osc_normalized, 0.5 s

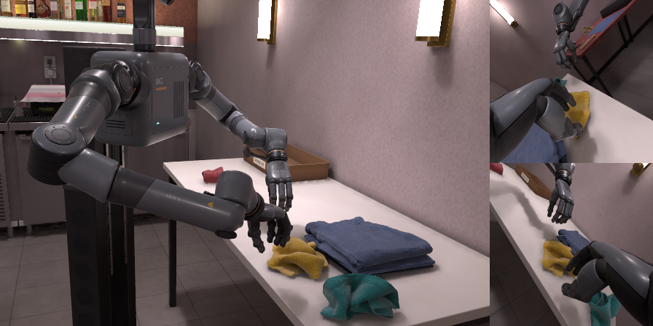R 475 -178 919, 8 19 -98, 41 89 21, 26, tips 17 27 123, 25 69 125, 6 70 125, -14 68 121. L 432 74 922, 8 -16 -98, -41 89 -18, 36, tips 17 -21 124, 26 -73 124, 6 -74 124, -15 -72 121. Base. Camera 701 -1130 1367, -28 93 -25, 95 30 4

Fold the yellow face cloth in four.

[0.148, 0.301, -0.253, -0.087, 0.042, 0.095, 0.59, 0.000, 0.009, -0.001, -0.001, -0.023, -0.005, 0.000, -0.012, -0.002, 0.001, -0.006, 0.000, 0.267, 0.029, -0.242, 0.074, 0.046, 0.315, 0.35, 0.000, -0.010, -0.002, -0.002, 0.014, 0.000, 0.000, 0.010, 0.000, 0.001, 0.006, 0.000, 0.000, 0.000, 0.000]
